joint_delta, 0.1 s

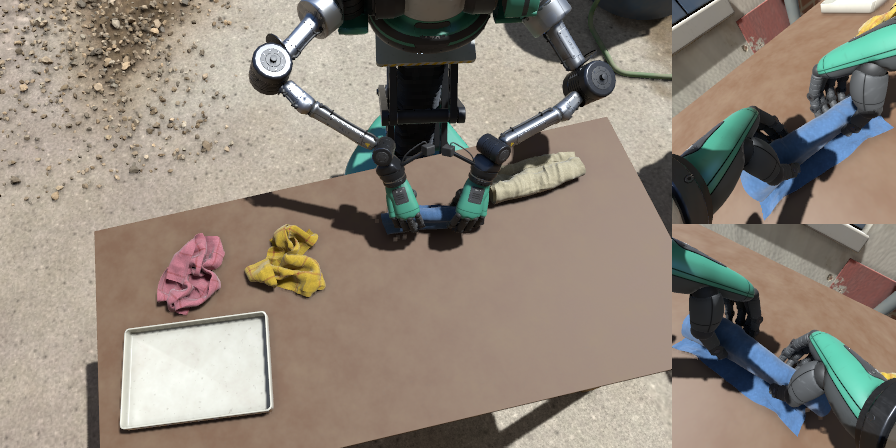R joints 104 42 -116 107 53 -39 82, 531 -48 845, -6 28 -96, 99 17 -2, 33, tips 16 20 125, 21 70 126, 4 67 126, -13 63 122, -27 62 110. L joints 61 40 -65 105 44 -64 56, 535 44 845, -7 -24 -97, -98 17 3, 37, tips 16 -15 125, 21 -68 126, 4 -66 126, -12 -63 122, -28 -61 109. Torso joints 229. Base. Camera 1152 -166 2154, -42 -7 -91, 0 100 -7

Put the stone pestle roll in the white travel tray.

R507503503506509495495485t502528492i499485496m500491497r501497499l500500500 L505501504505506492500485t501469493i499516495m500508497r500505498l500500500 B500500500
